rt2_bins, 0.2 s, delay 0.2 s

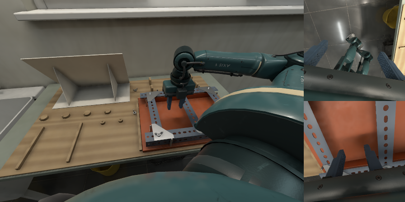R 310 -355 119, -1 1 -100, -49 -87 0, 42. L 278 366 289, 1 0 -100, 62 -78 1, 110. Base. Head -39 43. Camera 94 -52 481, 57 -46 -68, -63 -78 0

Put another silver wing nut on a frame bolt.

0 144 139 127 128 129 180 158 128 128 128 128 128 128 0 128 128 128 128 128
